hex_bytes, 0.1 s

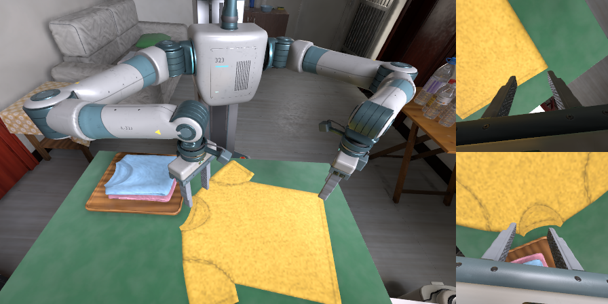R -66 514 356, 0 100 0, -57 0 -82, 65. L 337 512 391, 0 100 1, 57 -1 82, 64. Camera 1372, 3 69 72, 100 -5 0

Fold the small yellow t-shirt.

7DB77A8577FD7FF72B9057E77BF85E8037FA7298FE
